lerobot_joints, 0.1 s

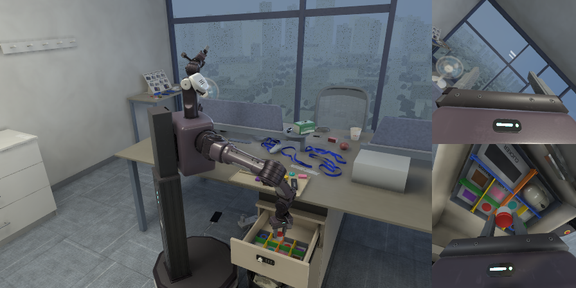R joints 76 64 -123 98 -40 -5 38, 378 -324 128, 2 14 -99, -99 15 0, 36. L joints 78 57 0 133 -2 -108 56, 295 440 999, 56 77 30, 46 -60 65, 110. Torso joints 595. Base. Camera -390 -1376 1179, 35 86 -38, 92 -40 -5
{"right_j1.pos": 76.4, "right_j2.pos": 64.2, "right_j3.pos": -123.5, "right_j4.pos": 97.5, "right_j5.pos": -39.8, "right_j6.pos": -4.9, "right_j7.pos": 38.3, "right_grip.pos": 33, "left_j1.pos": 77.8, "left_j2.pos": 57.3, "left_j3.pos": -0.5, "left_j4.pos": 132.9, "left_j5.pos": -2.0, "left_j6.pos": -108.3, "left_j7.pos": 56.4, "left_grip.pos": 100, "t1.pos": 595.1, "forward.pos": 0.0, "left.pos": 0.0, "turn_left.pos": 0.0}

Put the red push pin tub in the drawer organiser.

{"right_j1.pos": 72.7, "right_j2.pos": 55.8, "right_j3.pos": -121.6, "right_j4.pos": 87.2, "right_j5.pos": -38.1, "right_j6.pos": -1.6, "right_j7.pos": 39.5, "right_grip.pos": 31, "left_j1.pos": 77.6, "left_j2.pos": 57.3, "left_j3.pos": -0.4, "left_j4.pos": 132.9, "left_j5.pos": -1.9, "left_j6.pos": -108.2, "left_j7.pos": 56.4, "left_grip.pos": 100, "t1.pos": 595.1, "forward.pos": 0.0, "left.pos": 0.0, "turn_left.pos": 0.0}
